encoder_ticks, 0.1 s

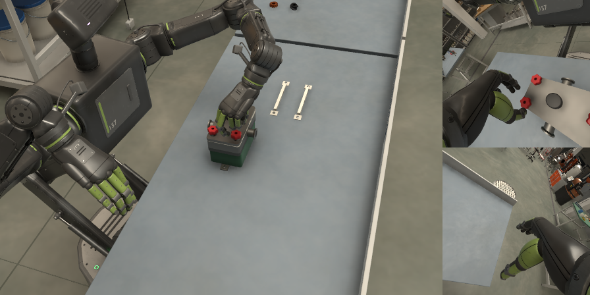R joints 138 69 -83 102 -83 106 -146, 379 -356 355, 0 0 -100, 100 0 0, 96, tips 15 -12 123, 21 106 124, 4 106 125, -13 107 122, -28 104 102. L joints 109 37 -95 90 138 -80 -64, 422 89 168, 0 1 -100, 44 90 1, 44, tips 15 -17 124, 24 -76 126, 6 -77 125, -10 -40 66, -21 -39 60. Torso joints 283. Base. Camera 915 -759 1092, -38 59 -72, 88 48 -7
3616,2838,1099,3206,1108,3249,383,96,15,-12,123,21,106,124,4,106,125,-13,107,122,-28,104,102,3291,2474,965,3077,3614,1140,1321,44,15,-17,124,24,-76,126,6,-77,125,-10,-40,66,-21,-39,60,283,0,0,2048

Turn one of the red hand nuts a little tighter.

3616,2837,1099,3206,1108,3249,383,96,15,-12,123,21,106,124,4,106,125,-13,107,122,-28,104,102,3282,2485,963,3088,3607,1158,1329,44,15,-17,124,24,-77,125,7,-77,125,-10,-40,66,-21,-39,60,283,0,0,2048
